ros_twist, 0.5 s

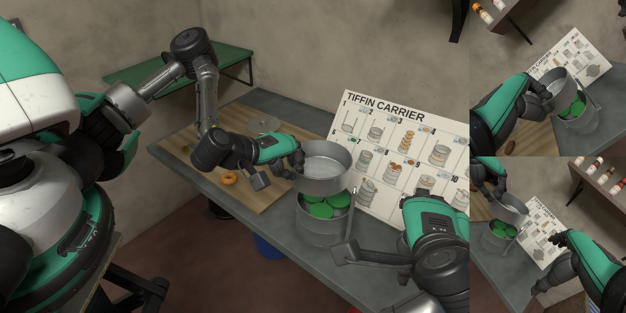R 651 38 277, 8 38 -92, 20 90 39, 96, tips 15 -12 123, 21 106 124, 4 106 125, -13 107 122, -28 104 102. L 479 220 251, 29 27 -92, -68 -61 -40, 0, tips 15 -40 123, 23 -51 125, 7 -53 125, -10 -43 56, -22 -42 51. Base. Camera 483 -313 706, -19 78 -60, 98 16 -10

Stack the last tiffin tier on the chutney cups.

right_twist: {linear: {x: 0.000, y: 0.000, z: 0.000}, angular: {x: 0.00, y: 0.00, z: 0.00}}
right_gripper: {position: 0.096}
right_thumb: {thumb_x: 0.000, thumb_y: 0.000, thumb_z: 0.000}
right_index: {index_x: 0.000, index_y: 0.000, index_z: 0.000}
right_middle: {middle_x: 0.000, middle_y: 0.000, middle_z: 0.000}
right_ring: {ring_x: 0.000, ring_y: 0.000, ring_z: 0.000}
right_little: {little_x: 0.000, little_y: 0.000, little_z: 0.000}
left_twist: {linear: {x: 0.011, y: 0.012, z: -0.140}, angular: {x: 0.00, y: 0.00, z: 0.00}}
left_gripper: {position: 0.001}
left_thumb: {thumb_x: 0.000, thumb_y: 0.000, thumb_z: 0.000}
left_index: {index_x: 0.000, index_y: 0.000, index_z: 0.000}
left_middle: {middle_x: 0.000, middle_y: 0.000, middle_z: 0.000}
left_ring: {ring_x: 0.000, ring_y: 0.000, ring_z: 0.000}
left_little: {little_x: 0.000, little_y: 0.000, little_z: 0.000}
cmd_vel: {linear: {x: 0.000, y: 0.000}, angular: {z: 0.000}}
